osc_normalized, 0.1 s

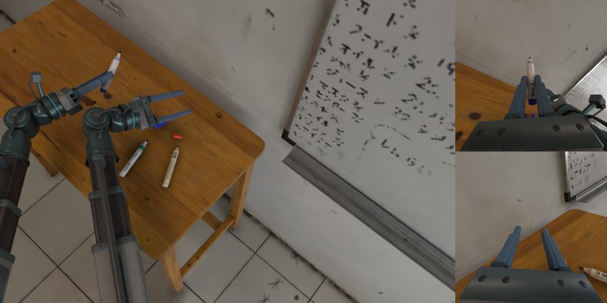R 703 -266 95, 40 -88 -25, -86 -26 -43, 44. L 753 -75 159, 56 -83 2, -64 -42 65, 17. Camera 63 -290 1032, 46 -8 -89, -8 -100 5

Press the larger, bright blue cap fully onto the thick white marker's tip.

[-0.011, 0.077, -0.022, -0.031, 0.094, 0.044, -0.10, 0.006, -0.018, -0.056, 0.032, 0.072, -0.081, 0.65]
